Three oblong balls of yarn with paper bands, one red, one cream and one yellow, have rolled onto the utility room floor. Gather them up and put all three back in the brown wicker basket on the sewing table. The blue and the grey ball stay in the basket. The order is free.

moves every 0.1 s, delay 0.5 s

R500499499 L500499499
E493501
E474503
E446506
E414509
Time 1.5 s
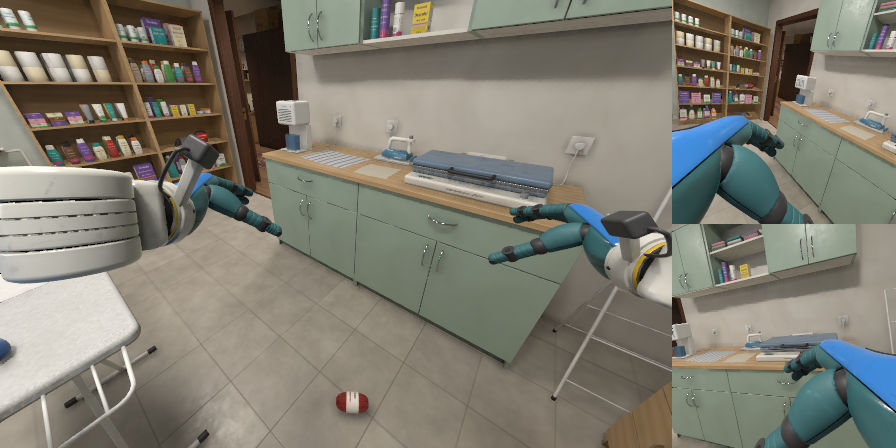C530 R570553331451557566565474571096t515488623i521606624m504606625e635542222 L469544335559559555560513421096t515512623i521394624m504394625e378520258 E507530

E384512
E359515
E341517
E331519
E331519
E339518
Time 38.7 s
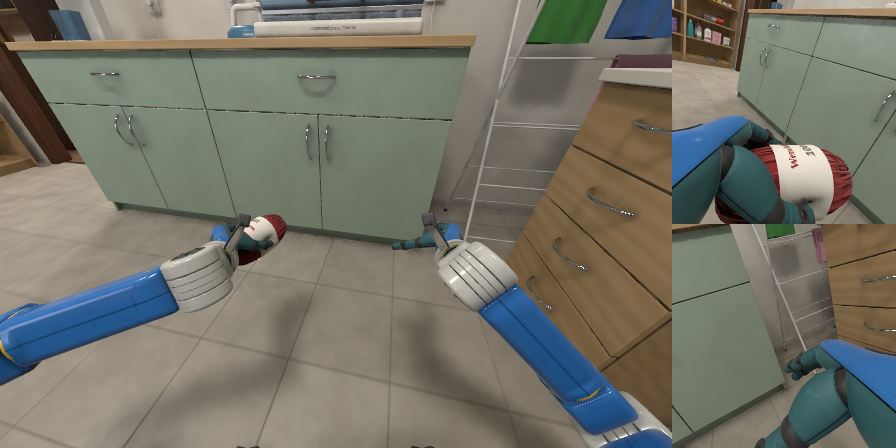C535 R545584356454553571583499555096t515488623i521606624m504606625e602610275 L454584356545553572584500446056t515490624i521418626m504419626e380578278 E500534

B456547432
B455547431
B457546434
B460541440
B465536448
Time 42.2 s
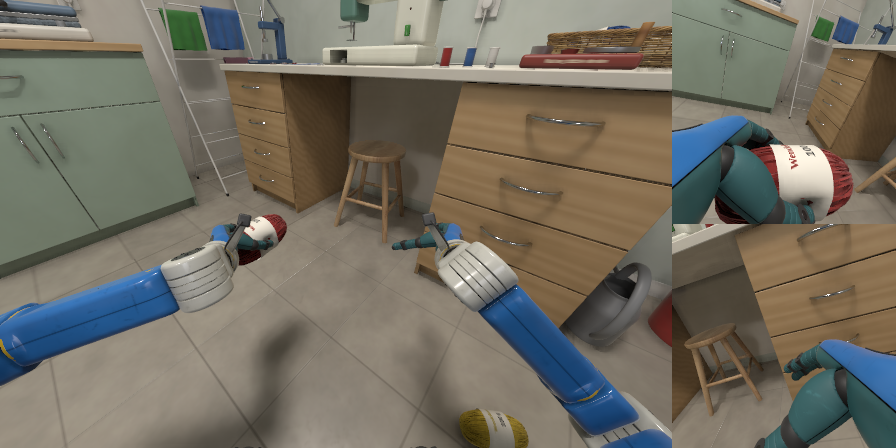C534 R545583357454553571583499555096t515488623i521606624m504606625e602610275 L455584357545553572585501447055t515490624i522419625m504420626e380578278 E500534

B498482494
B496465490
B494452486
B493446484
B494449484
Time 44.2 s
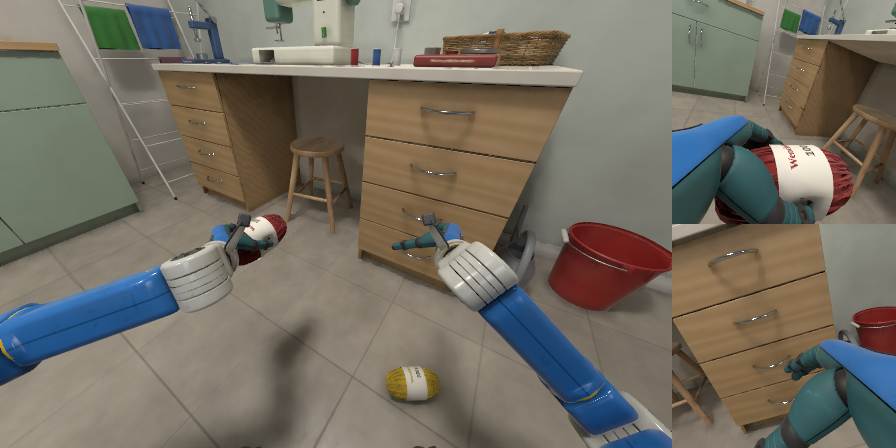C535 R545583357454554571583499555096t515488623i521606624m504606625e602610275 L455584356545553572584500446055t515490624i522419625m504420626e380578278 E500534

R522551484499483498500
R523552484499482499500
R521551484500482499500e525473454
R522551484500483499500
R521551485499483498500
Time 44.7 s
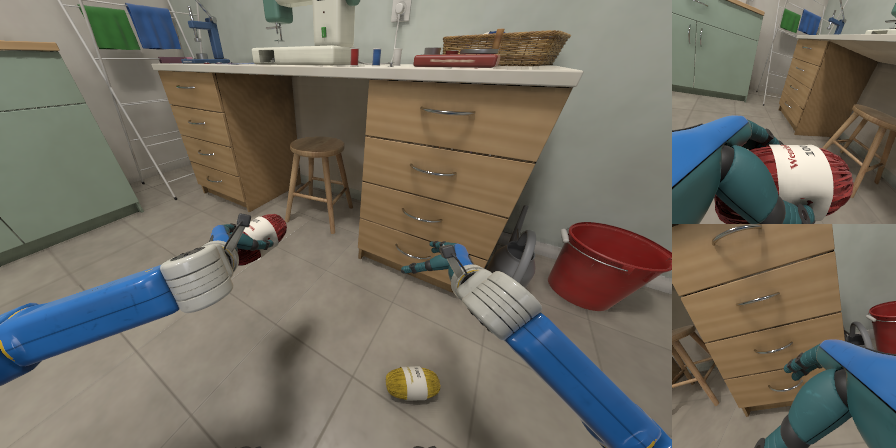C535 R552600351443556560571498570096t515488623i521606624m504606625e614611251 L455584356545553572584500446055t515490624i522419625m504420626e380578278 E500534

R521552485499483498500
R521552485499482499500
R520552484499482499500
R521550485499483499500
R521549485499484498500
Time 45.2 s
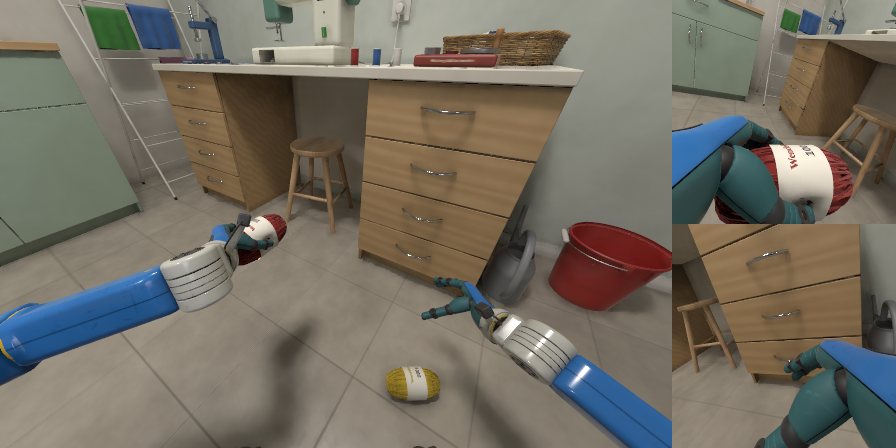C535 R562626343429558540548498588096t515488623i521606624m504606625e626599230 L455584357545553572584500446055t515490624i522419625m504420626e380578278 E500534

R523548486499483498500e502476543
R521547485499483498500e496493537
R517545485498484498500
R513537487498487498500 L499499499
R510528491499490499500
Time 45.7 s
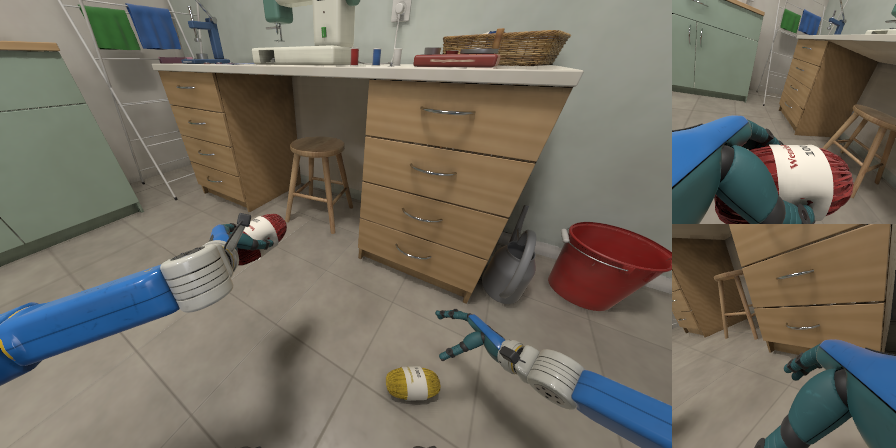C535 R571652335422560518521498598096t515488623i521606624m504606625e634579241 L455584357545553572584500447055t515490624i522419625m504420626e380578278 E500534

R505515495
R501506497
R500499499500500499500
hold
hold
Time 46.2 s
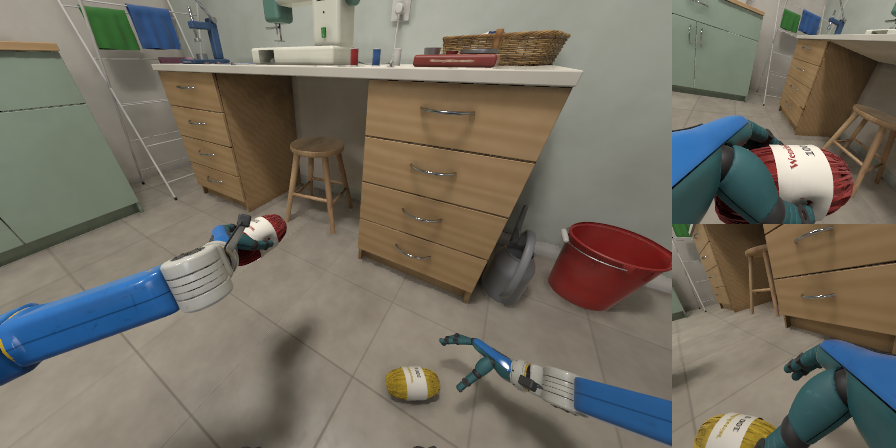C535 R580672329422562499498500600096t515488623i521606624m504606625e631581255 L454584356545553572584500446055t515490624i522419625m504420626e380578278 E500534

hold
hold
R500498501
hold
hold
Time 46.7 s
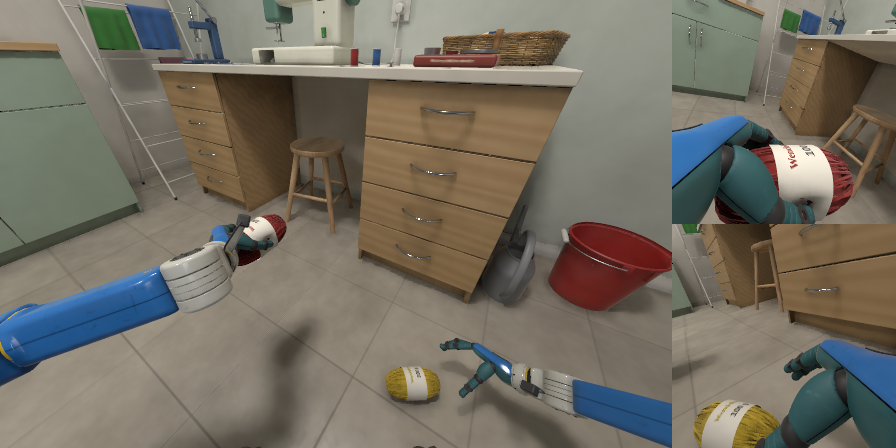C535 R580674328422563497496500600096t515488623i521606624m504606625e630582255 L454584356545553572584500446055t515490624i522419625m504420626e380578278 E500534

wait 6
R498500500
R491506500
R484513499
R476520499
R473524499
R470525499
R470526499
R470525499500500500500
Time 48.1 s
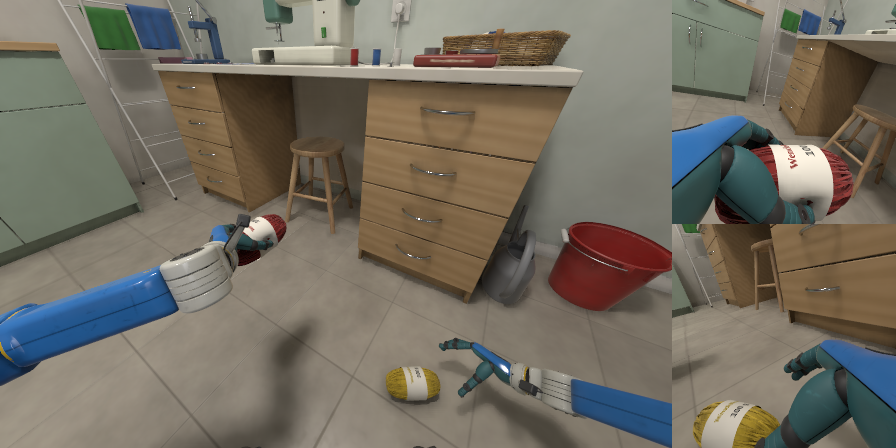C535 R578675328422563497496500600096t515488623i521606624m504606625e629584256 L454584356545553572584500446055t515490624i522419625m504420626e380578278 E500534

R472525499t500505501i500495501m500494500
R476520500t500512501i500488501m500488500
R482515500t500513501i500486501m500488500
R490508500t500513500i500489500m500488500
Rt500512500i500489500m500488500
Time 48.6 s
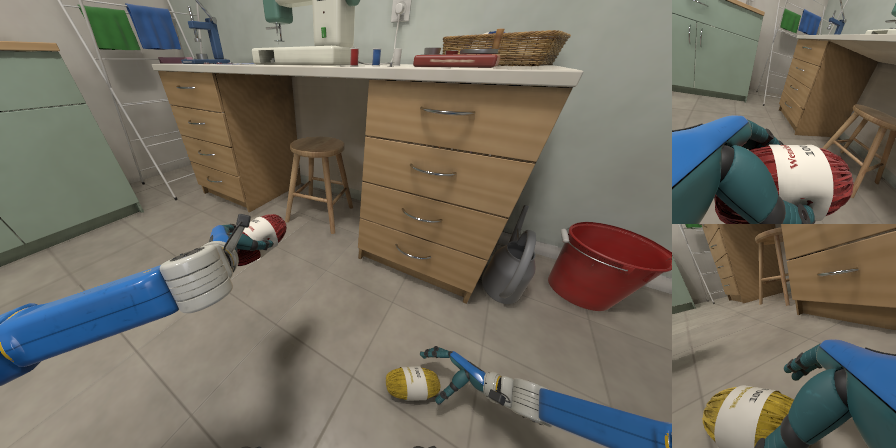C535 R565687328422563497496500600096t515488623i521606624m504606625e623597257 L454584356545553572584500446055t515490624i522419625m504420626e380578278 E500534

Rt500513500i500489500m500488500
Rt500501500i500488500m500488500
Ri500488500m500488500
Rt500502500i500500499m500499500
Rt500510501i500499500m500501500
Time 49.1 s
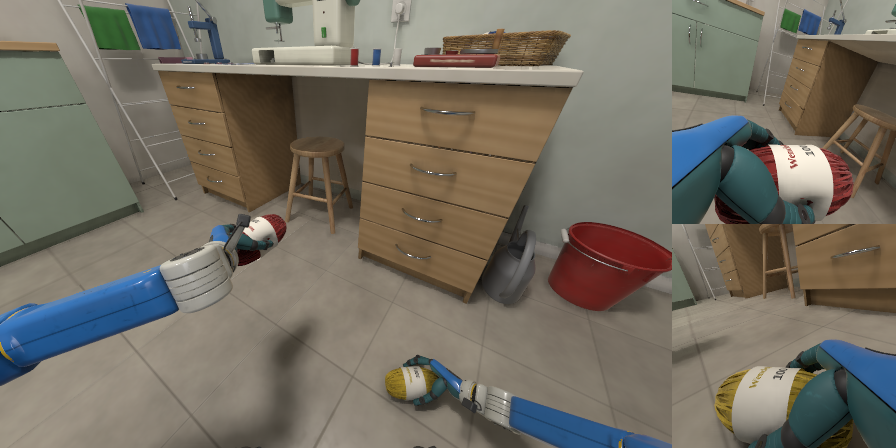C535 R556696327422563497496500600074t516502624i521591625m504591625e618604258 L454584356545553572584500446055t515490624i522419625m504420626e380578278 E500534

Rt500516501i500496500m500499499
Rt500517500i500492500m500495499
R500495500
R500483500
R500468500t500511500i500493500m500495499
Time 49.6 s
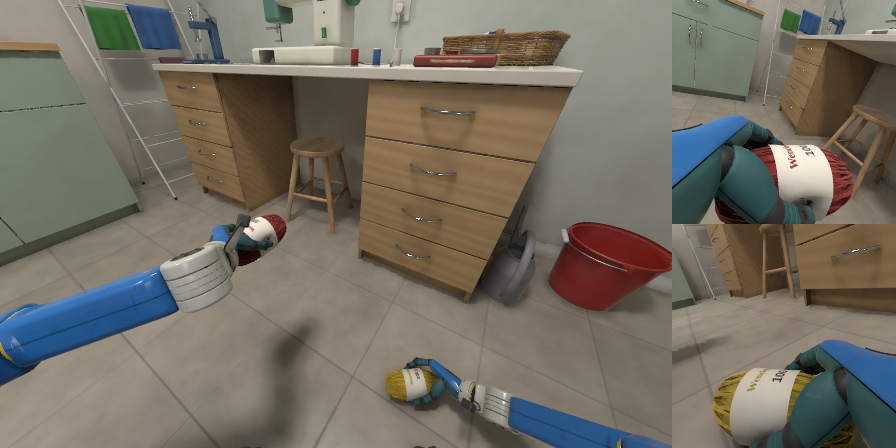C535 R556696328422563497496500600068t515501624i521584625m504583626e618604258 L454584356545553572584500446055t515490624i522419625m504420626e380578278 E500534

R500453501m500494499
R500444502500501500500
R499438504500503501500t501511499
R498437506500506501500
R496437509501510502500i500493499
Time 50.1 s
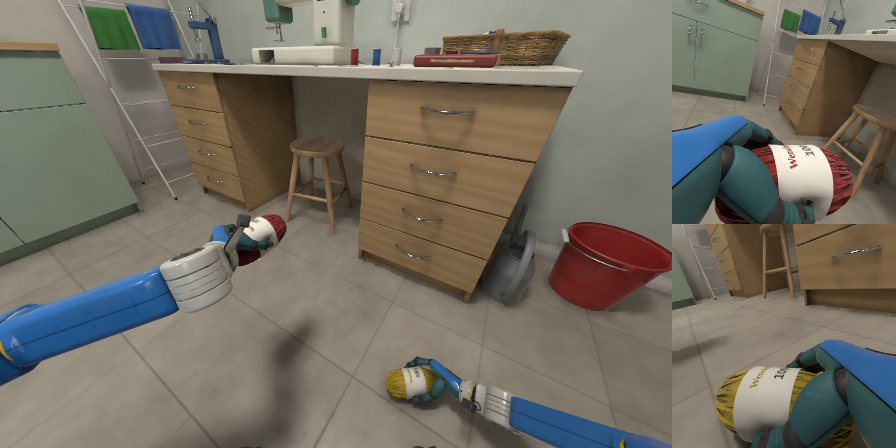C535 R556692327422563497496500600060t515508624i521583625m504584626e621601257 L454584356545553572584500446055t515490624i522419625m504420626e380578278 E500534

R494438512501513502500t501511499m500494499
R493440514501516502500i500492499
R493440516501517502500m500494499
R493441517502519502500t500512500m500494499e491527472
R493440519502520502500
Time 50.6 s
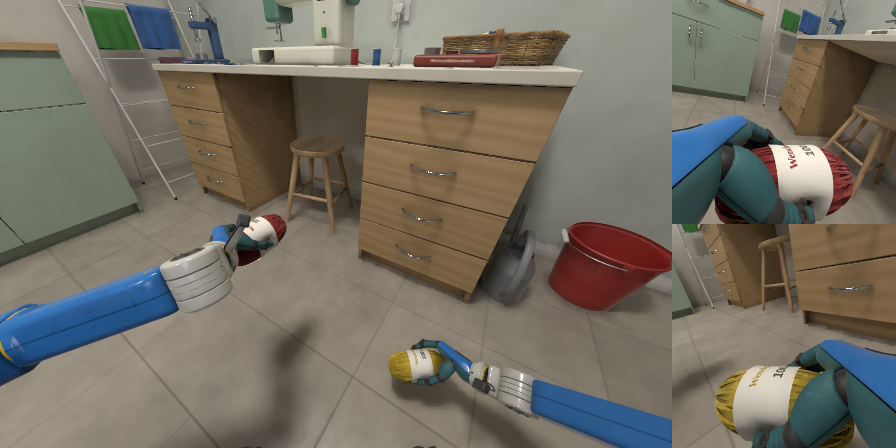C535 R555666329422563501502500600059t515509624i521583626m504584625e630585250 L454584356545553572584500446055t515490624i522419625m504420626e380578278 E500534

R492441519502522502500
R492441519502522503500
R491441519502522503500e476534521
R491441520502522502500e477527537
R491442520501521502500e475520550
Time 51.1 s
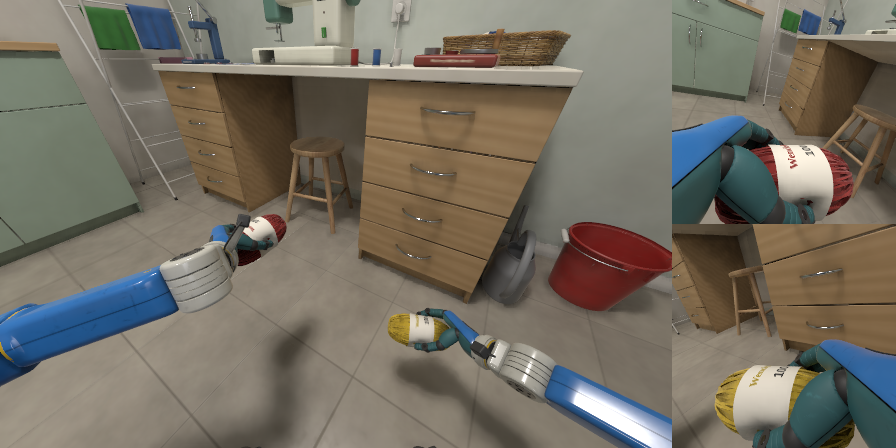C535 R552637337424560524529499596058t515509624i521581625m504583625e629594236 L454584356545553572584500446055t515490624i522419625m504420626e380578278 E500534

R491443519501521502500e472515559
R491446518501520502500e470507564
R491451516501518502500e470500562
R492459514501515501500e473495553
R495471510501511500500e480493538
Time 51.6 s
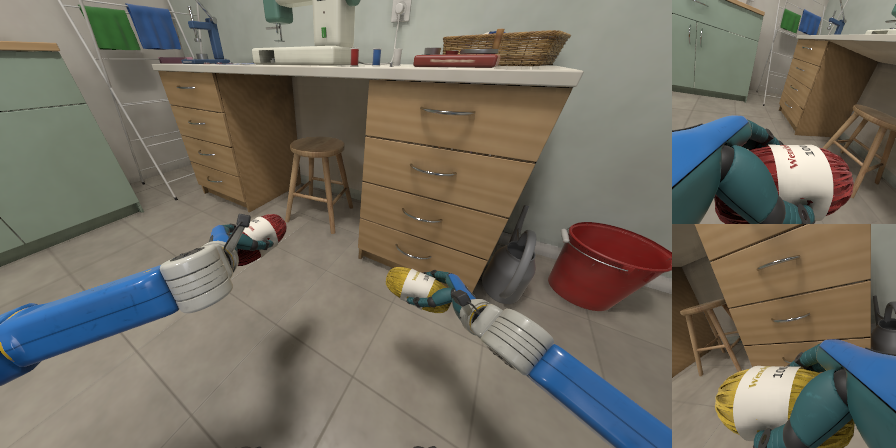C535 R549609348435556551561499579057t514510624i521581625m504583625e618608248 L454584356545553572584500446055t515490624i522419625m504420626e380578278 E500534

R497484505500506500500
hold
hold
hold
hold
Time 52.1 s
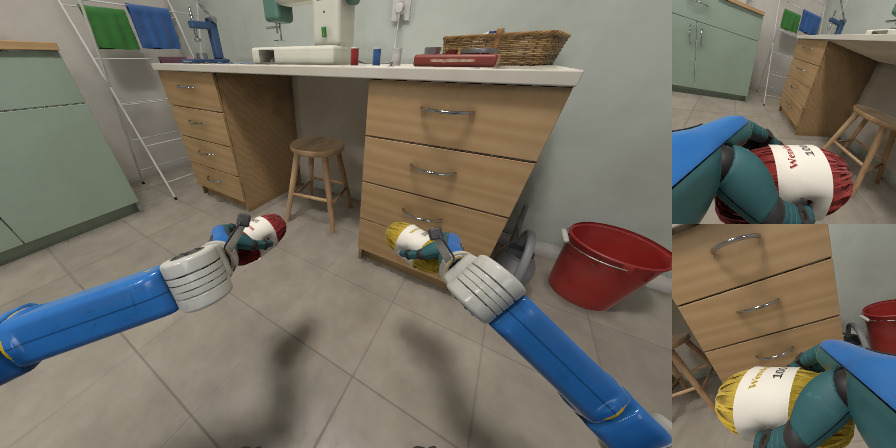C535 R545586357451553569582500558057t514510624i521581625m504583625e605609274 L455584356545553572584500447055t515490624i522419625m504420626e380578278 E500534

hold
R501499499
hold
hold
hold
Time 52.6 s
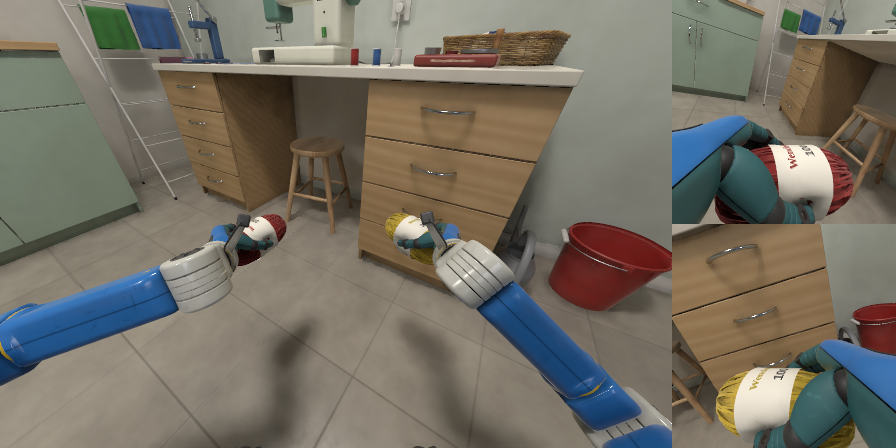C535 R545584358453554570584500555057t514510624i521581625m504583625e604608276 L455584356545553572584500446055t515490624i522419625m504420626e380578278 E500534

hold
hold
hold
hold
hold
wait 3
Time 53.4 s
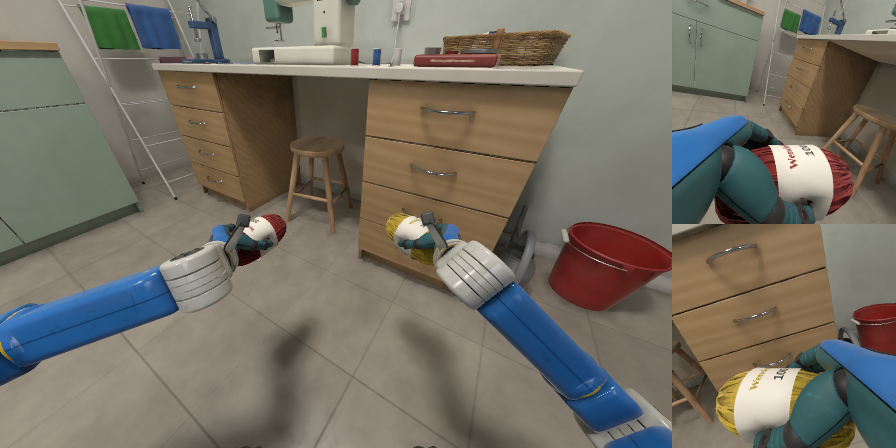C535 R545584357453554570584500555057t514510624i521581625m504583625e604608275 L455584356545553572584500446055t515490624i522419625m504420626e380578278 E500534

B500500499
B503499492
B508497479
B514495464
B519492451
L501498500 B524490440
B527489431
B529488424
B530487421
B530486422
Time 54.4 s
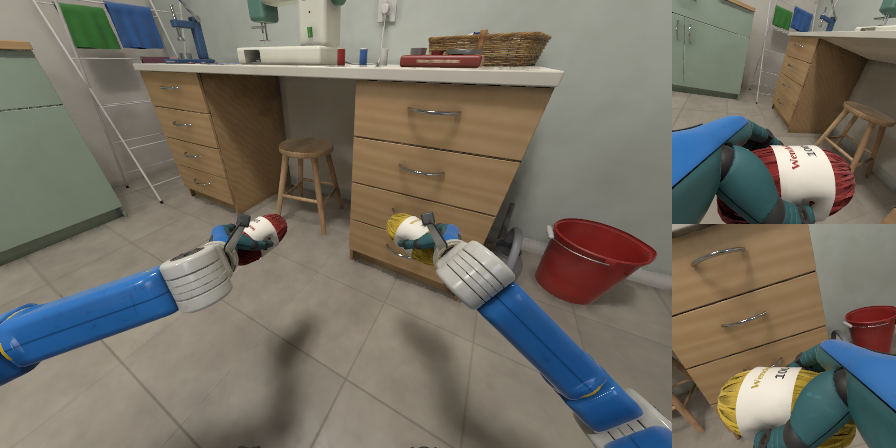C535 R545584357453554570584500555057t514510624i521581625m504583625e606608274 L455584356545553572584500446055t515490624i522419625m504420626e382578281 E500534

B529487424
B526488431
B523490439
B519492450
B514495464
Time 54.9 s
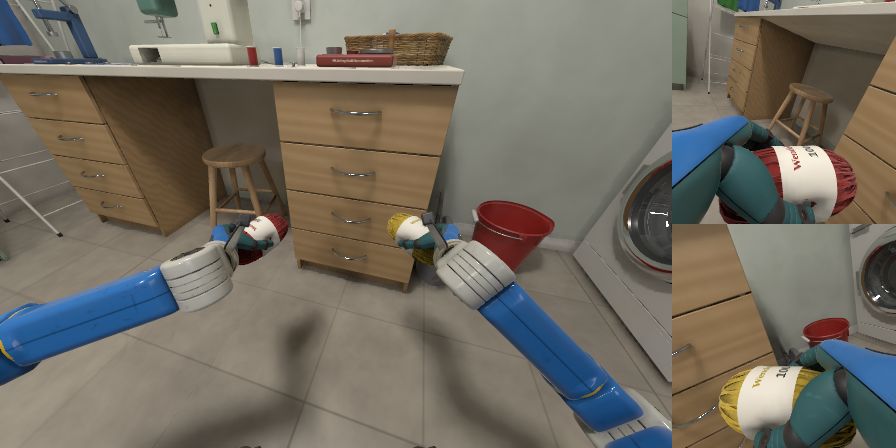C535 R545584357453554570584500555057t514510624i521581625m504583625e607608274 L455584356545553572584500446055t515490624i522419625m504420626e383578283 E500534

B509497478
hold
hold
hold
B500500500
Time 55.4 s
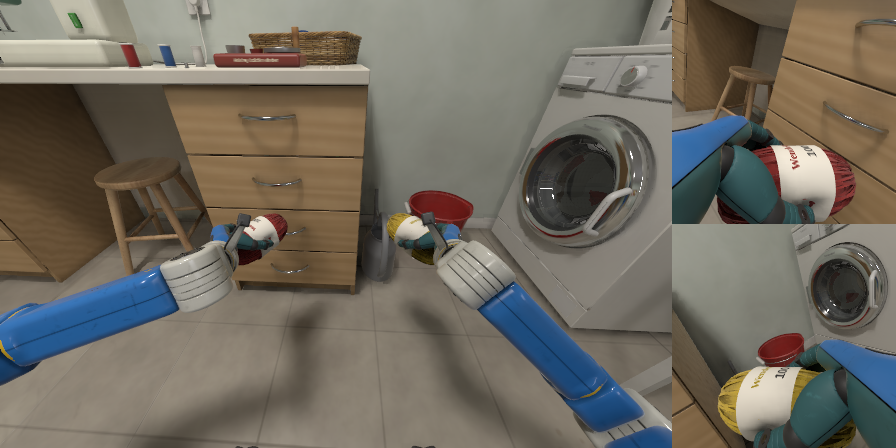C535 R545584357453554570583501555057t514510624i521581625m504583625e605608275 L455584356545553572585500447055t515490624i522419625m504420626e381578280 E500534

hold
R500497499 L500497500
R500494499e500495500 L500494499e500496500
R500488499e500490500 L500488499e500490500
R500483500e500484499 L500483499e500485500
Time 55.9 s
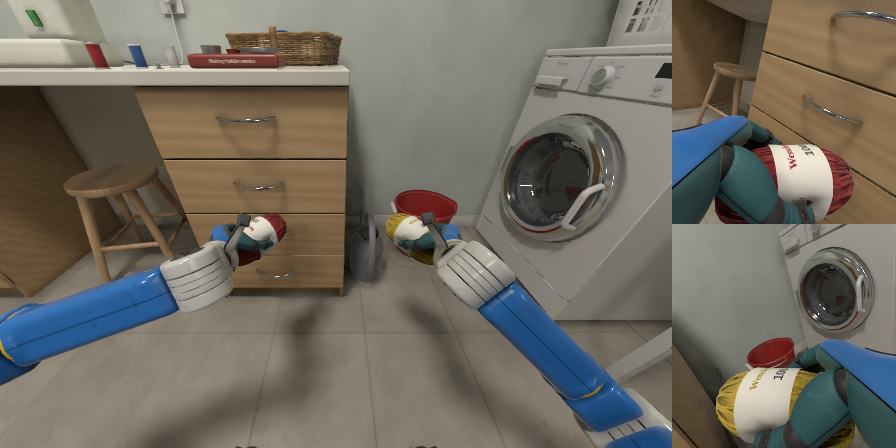C535 R545584357453554570584500555057t514510624i521581625m504583625e604608275 L455584356545553572584500446055t515490624i522419625m504420626e380578278 E500534

R500479500e500480499 L500479500e500480500
R500475499e500477500 L500475500e500477501
R500470499e499475503 L500470499e500475502
R501469499e499475504 L500469499e501475502
R500472500e499476502 L500471499e501476501
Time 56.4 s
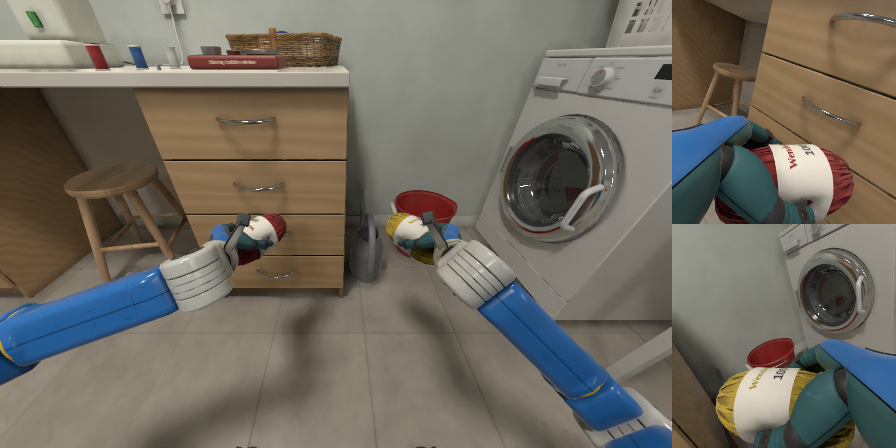C535 R545584357453554570584500555057t514510624i521581625m504583625e604607275 L455584356545553572584500446055t515490624i522419625m504420626e380577278 E500534

R500475499e500476500 L500474499e500476501
R500475499e500476500 L500475499e500476500
R500474499e500477500 L500475499e500477501
R500475499e500477500 L500475500e501477500
R500475499e500477500 L500475500e501477501
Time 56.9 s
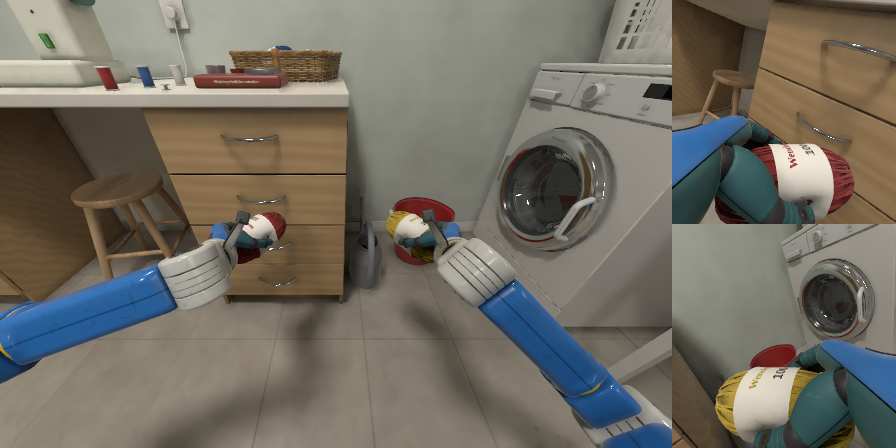C535 R545583357453554570584500555057t514510624i521581625m504583625e604606276 L455583356545553572584500446055t515490624i522419625m504420626e380576278 E500534

R500477499e500478499 L500476499e500478500
R500474500e500477500 L500474499e500477501
R500475499e500477500 L500475499e500477500
R500476499e500477500 L500476499e500477500
R500476499e500478500 L500476499e500478500
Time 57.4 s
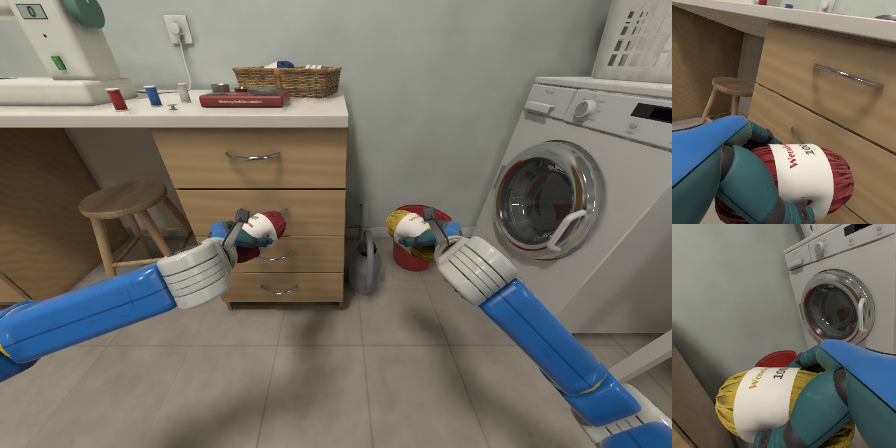C535 R545583357453554570584500555057t514510624i521581625m504583625e604606276 L455582356545553572584500446055t515490624i522419625m504420626e380576278 E500534

R500475500e500477500 L500476499e500477500
R501475499e500477500 L500475499e501477501
R501477499e500478499 L500477499e500478500
R500476499e500478499 L500476499e501478501
R500475499e500477500 L500475499e501477501
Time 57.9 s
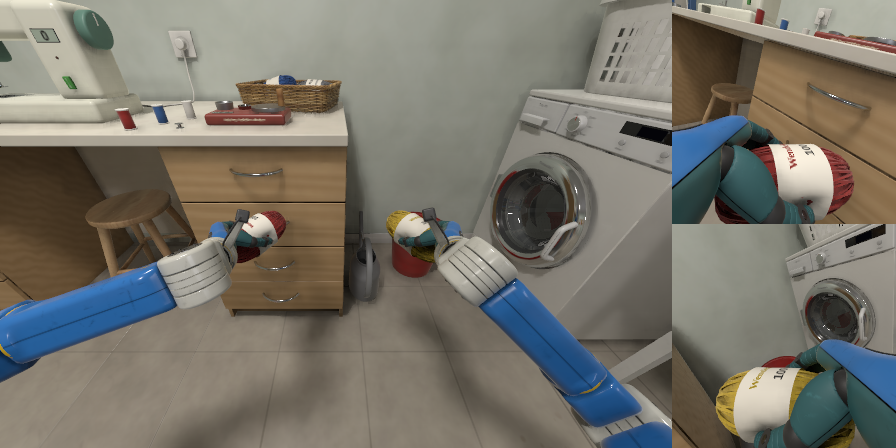C535 R545583357453554570584500555057t514510624i521581625m504583625e604606276 L455582356545553572584500446055t515490624i522419625m504420626e380576278 E500534

R500475499e500477500 L500475500e501477501
R500475499e500477500 L500475500e500477501
R500476499e500477500 L500476499e500478500
R500476499e500477500 L500476499e500478500
R500476499e500477500 L500475499e500477500
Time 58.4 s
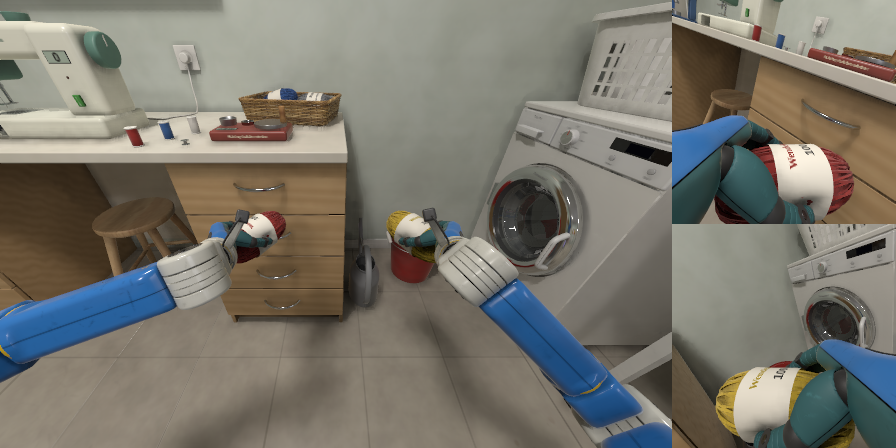C535 R545583357453554570584500555057t514510624i521581625m504583625e604606276 L455583356545553572584500447055t515490624i522419625m504420626e380576278 E500534

R500478499e500478498 L501477499e500478500
R500481499e501479496 L501481499e500479499
R500486499e501484496 L500487499e500485499
R501492499 L500492499
hold
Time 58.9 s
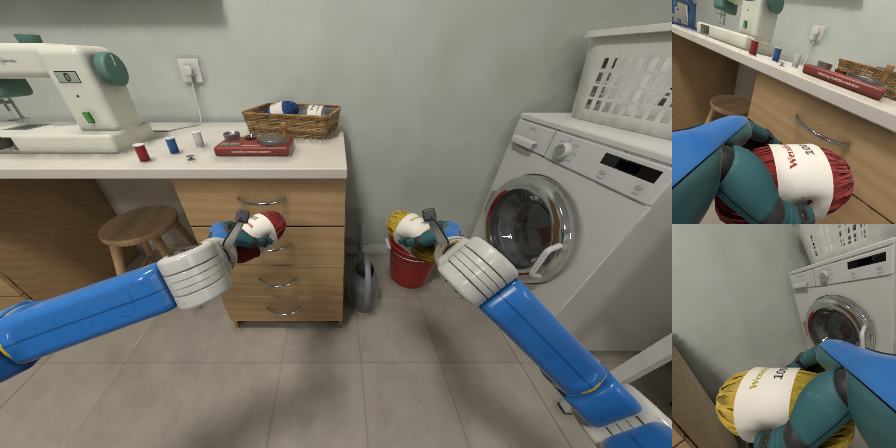C535 R545583357453554570584500555057t514510624i521581625m504583625e604606276 L455582356545553572584500446055t515490624i522419625m504420626e380576278 E500534

R501498500
hold
R500497499
hold
hold
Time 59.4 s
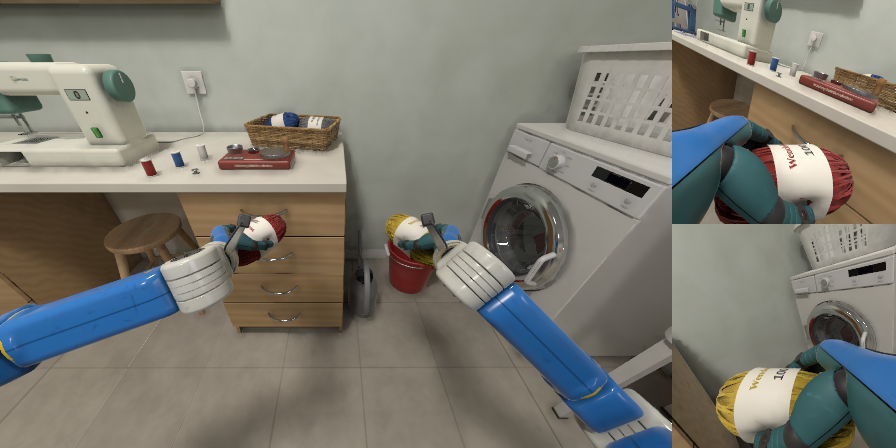C535 R545585357453554570584500555057t514510624i521581625m504583625e604608275 L455584356545553572584500446055t515490624i522419625m504420626e380578278 E500534

hold
R500495499e500497500 L500495499e500497500
R500491499e500493500 L500491499e500492500
R500485499e500487500 L500486499e500487500
R500481499e500483500 L500481499e500483500
R500476499e500479501 L500476499e500479500
R500473499e499477502 L500472499e500476501
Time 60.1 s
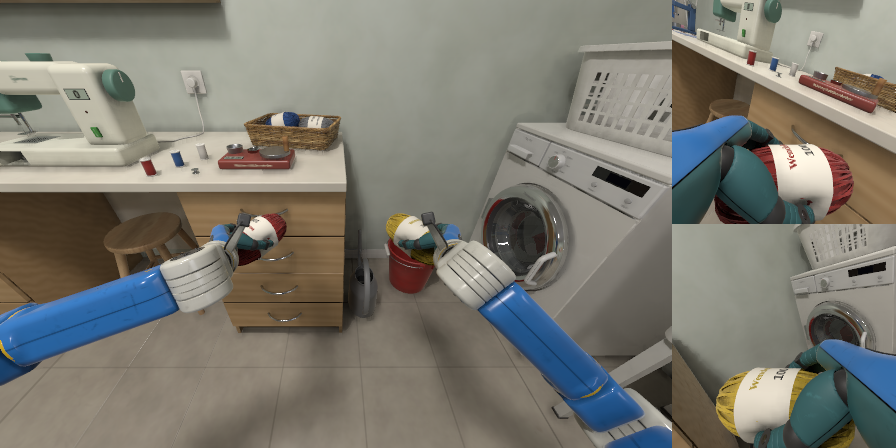C535 R545584357453554570584500555057t514510624i521581625m504583625e604608275 L455584356545553572584500446055t515490624i522419625m504420626e380578278 E500534

R500469499e499475504 L500469499e500474502
R500472499e499476502 L500472499e501476501
R500472499e500475501 L500473499e501476501
R500475499e500476500 L500474499e500476500
R500474499e500476501 L500473499e500476501
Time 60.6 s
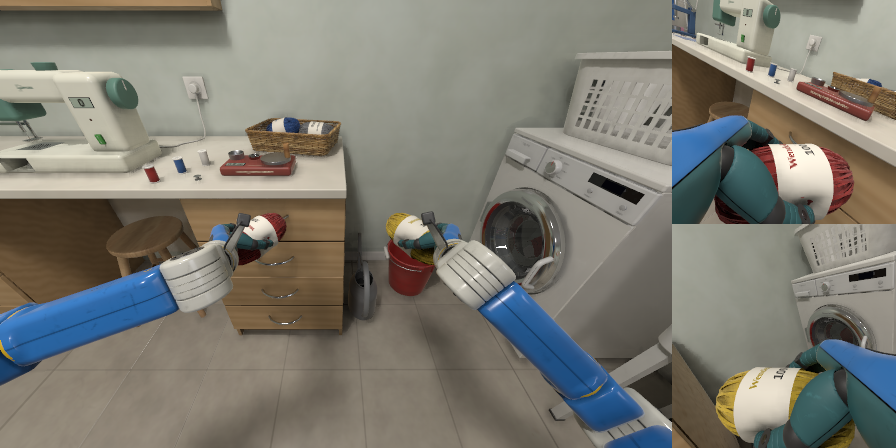C535 R545584357453554570584500555057t514510624i521581625m504583625e604607275 L455584356545553572584500446055t515490624i522419625m504420626e380576278 E500534

R500476499e500477500 L500475499e500477500
R501474499e500476500 L500475499e500477500
R501474499e500476500 L500474499e500476500
R500474499e500477500 L500475499e500477501
R500476499e500477500 L500476499e500478500
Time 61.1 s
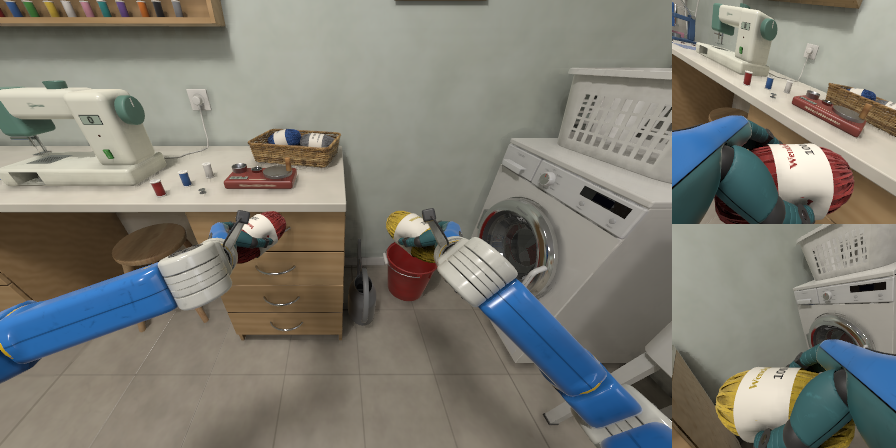C535 R545583357453554570584500555057t514510624i521581625m504583625e604606276 L455583356545553572584500446055t515490624i522419625m504420626e380576278 E500534

R500475499e500477500 L500475499e501477501
R500476499e500477499 L500475499e500477501
R500475498e500477500 L501474498e500476501
R500476498e500477500 L500476498e500478500
R500475499e500477500 L500475499e500477500
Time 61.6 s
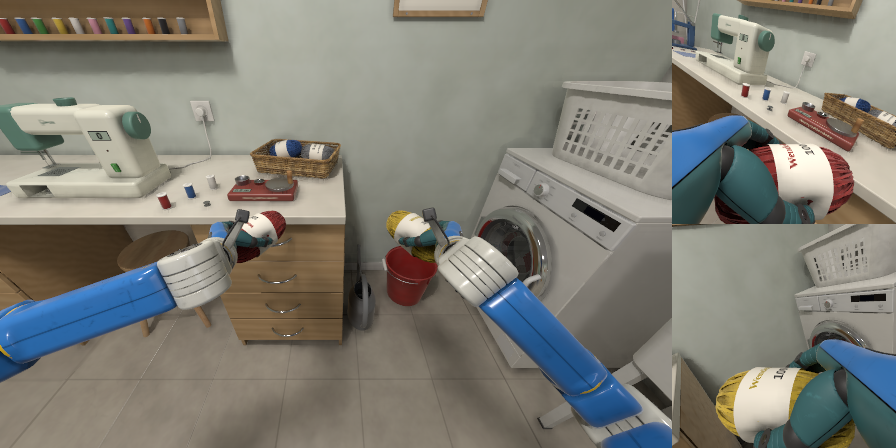C535 R545582357453554570584500555057t514510624i521581625m504583625e604606276 L455582356545553572584500446055t515490624i522419625m504420626e380576278 E500534

R500475499e500477500 L500475499e500477500
R500475499e500477500 L500475499e501477501
R501475499e500477500 L500475499e501477501
R501474499e500476500 L500475499e501477501
R500475499e500477500 L500475499e500477500
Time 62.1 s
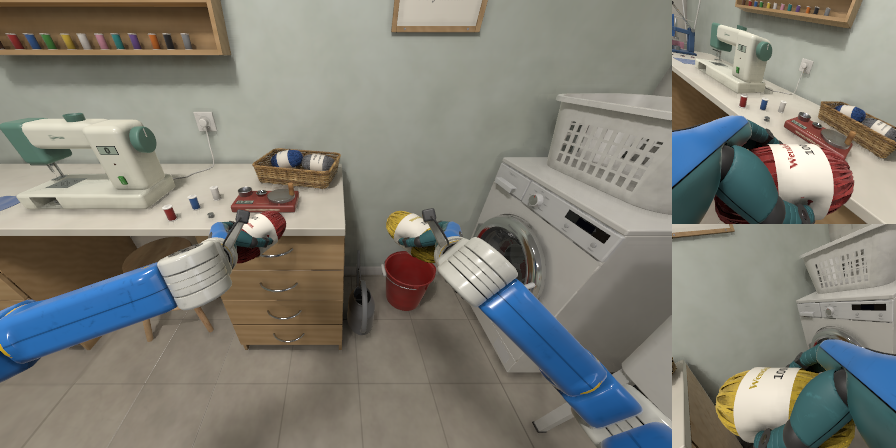C535 R545583357453554570584500555057t514510624i521581625m504583625e604606276 L455582356545553572584500446055t515490624i522419625m504420626e380576278 E500534

R500475498e500477500 L500475498e500477501
R500476498e500477500 L500475498e500477501
R500477499e500478499 L501477499e500478500
R500480499e501478497 L501480499e500479499
R500485499e501483496 L500485499e500483499
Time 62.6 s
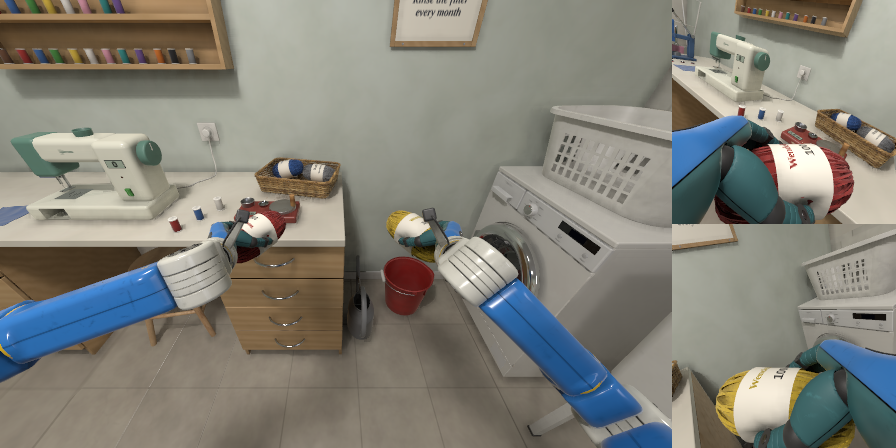C535 R545583357453554570584500555057t514510624i521581625m504583625e604606276 L455583356545553572584500447055t515490624i522419625m504420626e380576278 E500534

R501490499e501490497 L500490498e500490499
hold
hold
R500498499
hold
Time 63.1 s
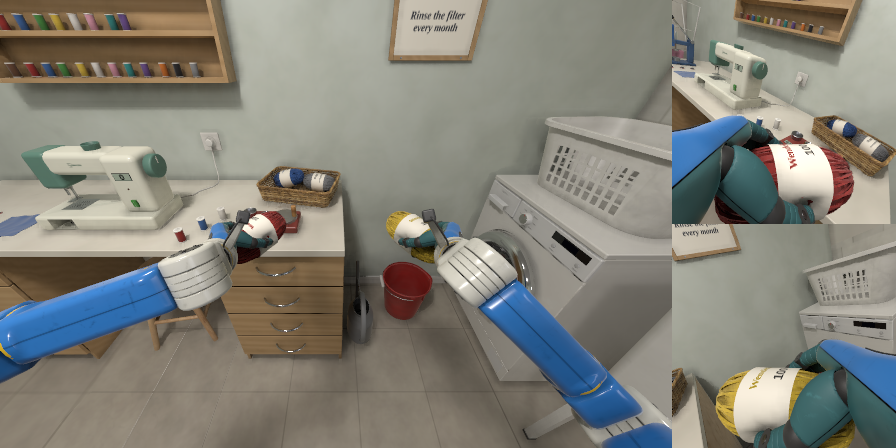C535 R545584357453554570584500555057t514510624i521581625m504583625e604607275 L455584356545553572584500446055t515490624i522419625m504420626e380577278 E500534

hold
L500498499
B501500500
B505502500
L500498499 B513506500
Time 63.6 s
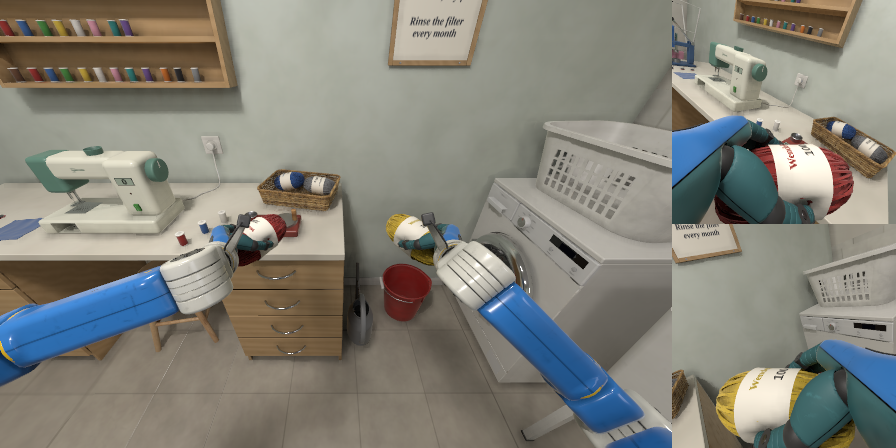C535 R545584357453554570584500555057t514510624i521581625m504583625e604608275 L455584356545553572584500446055t515490624i522419625m504420626e380578277 E500534

B522510500
B531513500
B540517500
B548520501
B554523501
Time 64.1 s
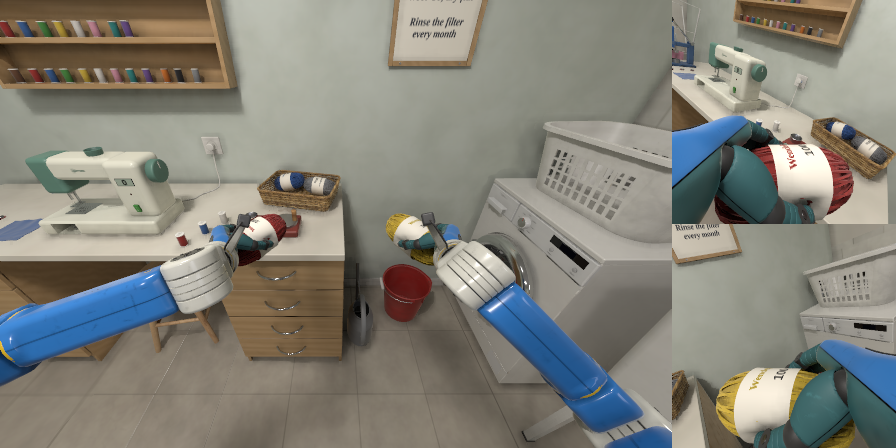C534 R545584358453553571584500555057t514510624i521581625m504583625e603608276 L454584357545553572584501446055t515490624i522419625m504420626e379578279 E500534

B559525501
B563527500
B566528500
B568529500
B567529501
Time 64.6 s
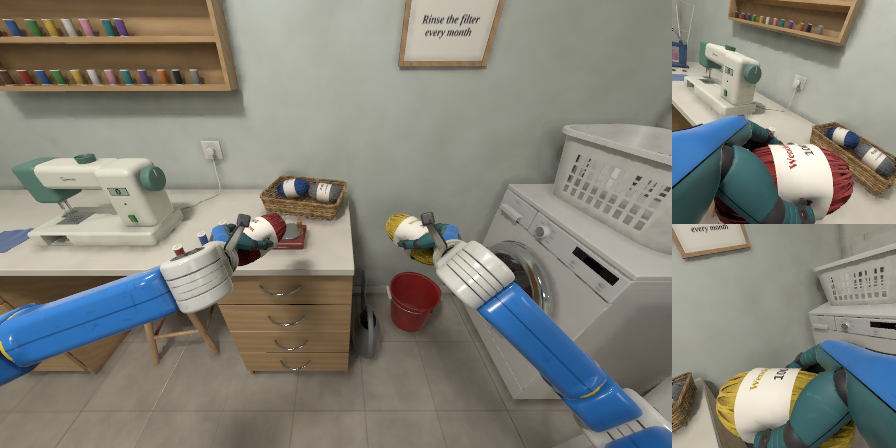C534 R545584358453553570584500555057t514510624i521581625m504583625e603608275 L454584357545553572584501447055t515490624i522419625m504420626e379578278 E500534

B566528501
B564527501
B559526501
B555524500
B549521500
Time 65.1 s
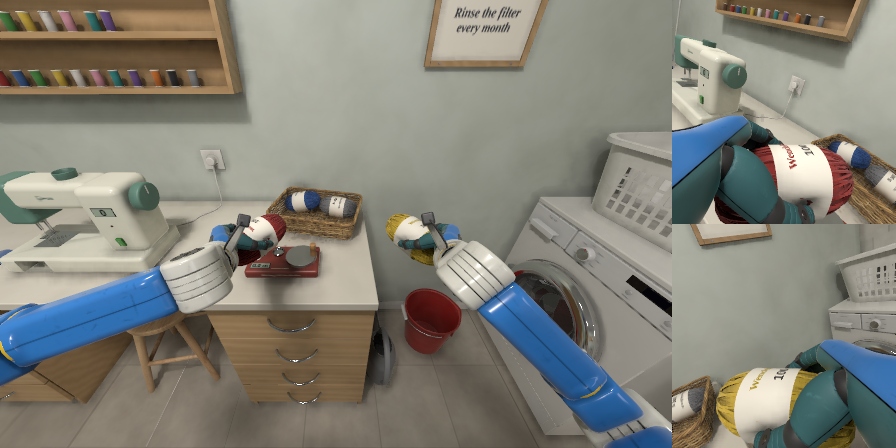C535 R545585357453554570584501555057t514510624i521581625m504583625e604608274 L455584356545553572584500446055t515490624i522419625m504420626e380578277 E500534

B542518500
B534514501
B526511500
B516507500
hold
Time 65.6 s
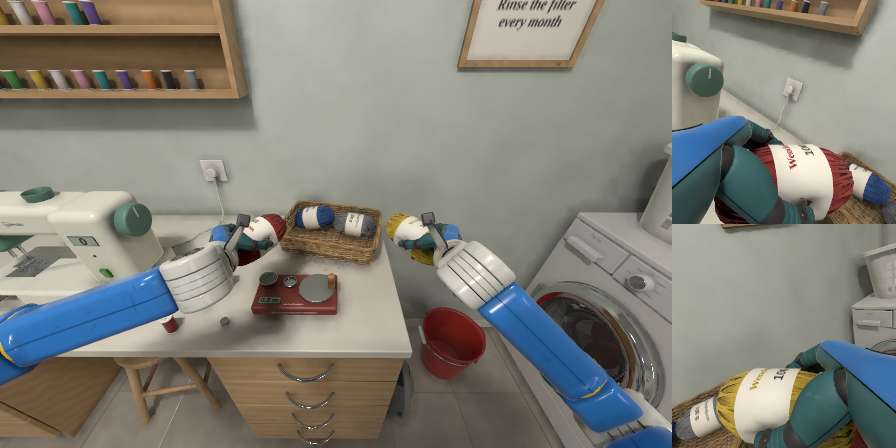C535 R545584357454554570584500555057t514510624i521581625m504583625e605608274 L455584356545553572584500446055t515490624i522419625m504420626e381578277 E500534

hold
hold
hold
hold
hold
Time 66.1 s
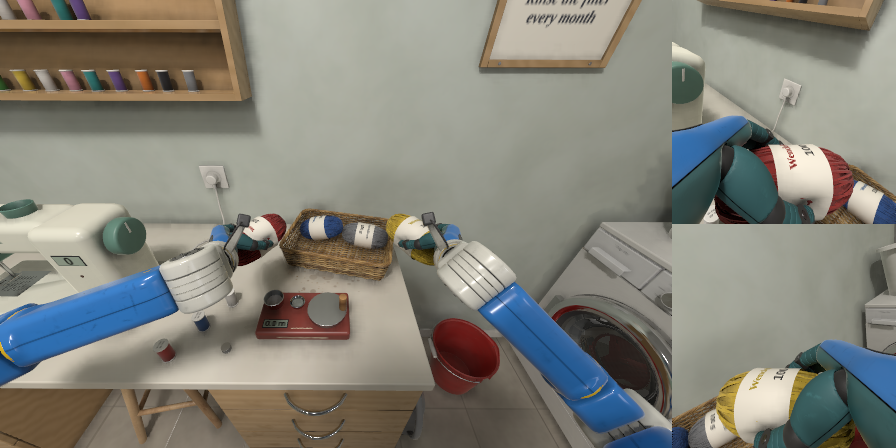C535 R546584357454554570584500555057t514510624i521581625m504583625e605608274 L455584356545553572584500446055t515490624i522419625m504420626e381578276 E500534

hold
hold
hold
hold
hold
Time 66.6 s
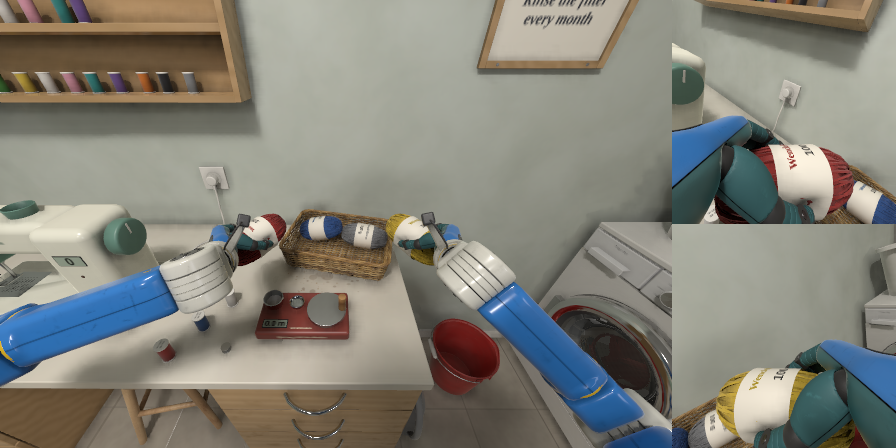C535 R545584357453554570584500555057t514510624i521581625m504583625e604608274 L455584356545553572584500446055t515490624i522419625m504420626e380578277 E500534

hold
hold
hold
hold
hold
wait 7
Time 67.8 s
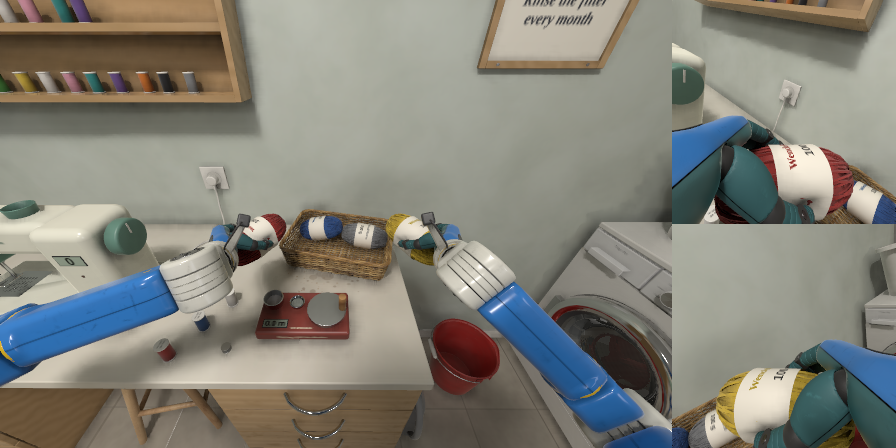C535 R545584357453554570584500555057t514510624i521581625m504583625e604608275 L455584356545553572584500446055t515490624i522419625m504420626e380578277 E500534

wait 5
L509499506500498500500
L519500515499497500500
L532501525498495501500
L539501530498493502500e549509547
L545501533498492502500e556505548
